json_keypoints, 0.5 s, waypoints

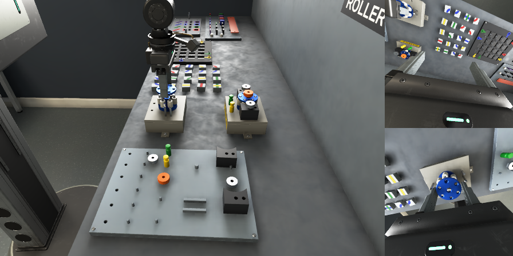R 514 -8 101, 0 -1 -100, -11 -99 1, 57. L 590 231 332, 0 0 -100, 0 100 0, 110. Base. Camera 573 -646 449, 2 79 -62, 100 -3 -2
{"right": {"points": [514.4, -6.8, 220.8, 518.1, 30.4, 100.5, 509.7, -45.9, 101.1]}, "left": {"points": [590.0, 230.6, 451.5, 589.9, 295.5, 331.5, 590.0, 165.5, 331.6]}, "base": [0.0, 0.0, 0.000]}

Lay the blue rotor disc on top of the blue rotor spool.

{"right": {"points": [514.0, -4.0, 215.7, 517.4, 28.7, 95.6, 509.7, -37.6, 95.9]}, "left": {"points": [590.2, 229.2, 451.8, 590.2, 294.2, 331.8, 590.2, 164.2, 331.8]}, "base": [0.1, 0.0, 0.000]}
